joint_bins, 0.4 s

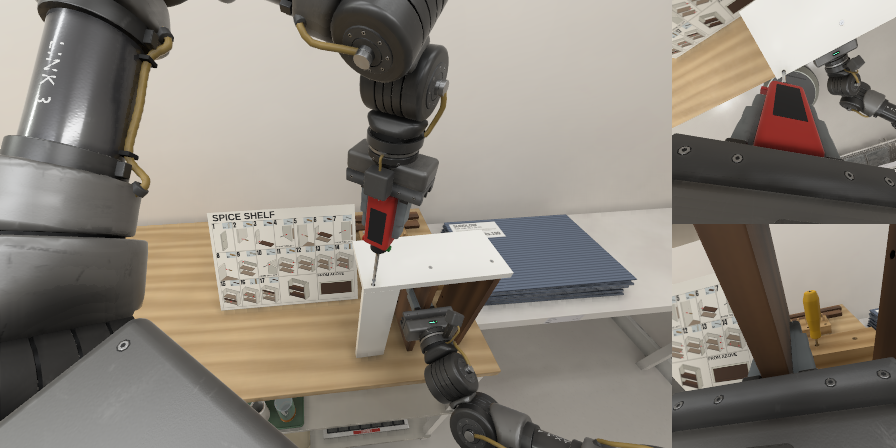R joints 51 8 -114 81 54 -24 -128, 570 104 195, 77 64 0, 64 -77 0, 15. L joints 137 22 -115 118 -65 35 3, 439 161 477, 1 0 -100, -2 -100 0, 42. Torso joints 929. Base. Head 32 42. Camera 121 45 772, 63 40 -67, 54 -84 0

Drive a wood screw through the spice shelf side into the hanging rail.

128 128 128 127 127 128 129 1 124 128 127 129 129 124 129 75 128 128 128 128 128 128
